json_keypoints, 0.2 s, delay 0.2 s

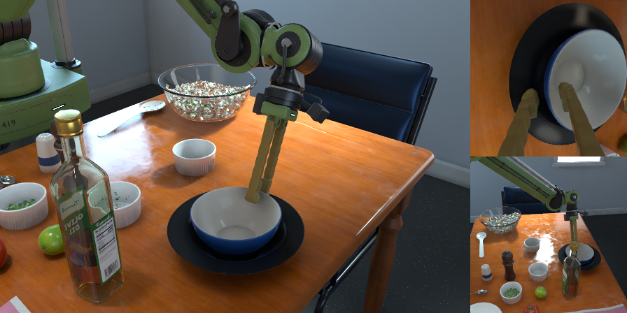R 871 21 71, 5 -45 -89, 15 -88 45, 28. Camera 1268 -532 523, -55 68 -49, 77 63 0
{"arm": {"points": [864.2, 74.6, 177.8, 867.0, 41.9, 59.9, 874.1, -0.4, 81.6]}}

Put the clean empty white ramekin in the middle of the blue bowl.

{"arm": {"points": [863.8, 76.5, 185.7, 866.5, 43.7, 67.8, 873.6, 1.5, 89.5]}}
